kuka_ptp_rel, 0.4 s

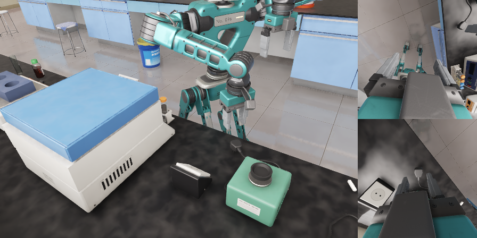R joints 110 41 -121 83 -68 77 38, 509 -252 957, -7 4 -100, 6 100 3, 49. L joints 113 10 -88 85 -68 98 -103, 409 -21 1121, 0 0 -100, 0 -100 0, 94. Torso joints 194. Camera 1050 -678 1457, -75 32 -58, 43 90 -6

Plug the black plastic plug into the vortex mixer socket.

R: PTP_REL {A1 -2.39, A2 -2.85, A3 -0.23, A4 -5.15, A5 1.16, A6 -0.95, A7 7.66}
